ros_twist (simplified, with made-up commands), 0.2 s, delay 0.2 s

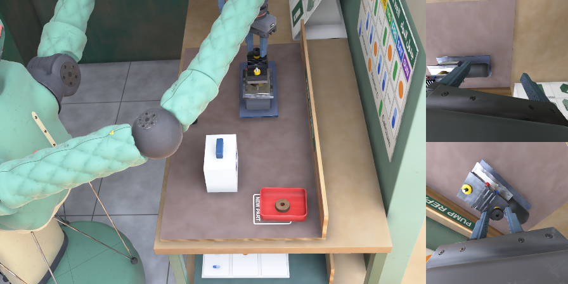R 665 460 190, 0 0 -100, -93 38 0, 37. L 533 619 238, 0 0 -100, 0 100 0, 110. Camera 1005 -724 1125, -27 62 -73, 95 31 -9

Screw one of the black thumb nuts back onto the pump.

right_twist: {linear: {x: -0.002, y: -0.001, z: 0.001}, angular: {x: -0.02, y: 0.01, z: 0.02}}
right_gripper: {position: 0.002}
left_twist: {linear: {x: 0.000, y: 0.000, z: 0.000}, angular: {x: 0.00, y: 0.00, z: 0.00}}
left_gripper: {position: 0.110}
